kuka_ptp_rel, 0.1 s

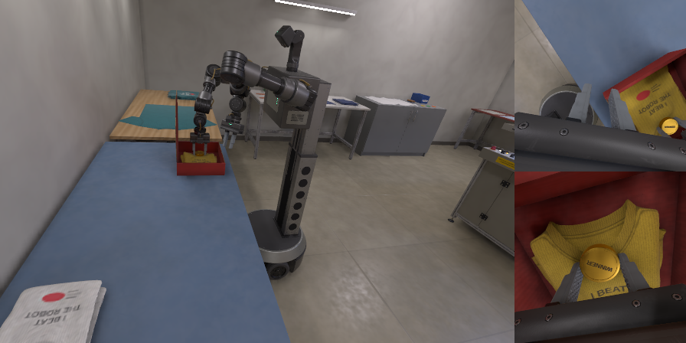R joints 92 -2 -129 79 -52 9 -96, 531 -47 47, 0 0 -100, -100 0 0, 54. L joints 110 14 -117 137 -78 -7 75, 406 197 202, 21 22 -95, 72 -70 0, 28. Torso joints 791. Base. Camera 622 1415 714, -27 -84 -46, -96 24 12

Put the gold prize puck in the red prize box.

R: PTP_REL {A1 -0.61, A2 0.03, A3 0.53, A4 -0.71, A5 -0.55, A6 -0.24, A7 -0.65}
R: GRIP(44.2)
L: PTP_REL {A1 0.22, A2 0.09, A3 0.12, A4 0.06, A5 0.01, A6 0.25, A7 -0.07}
SET_torso({t1 -1.6})
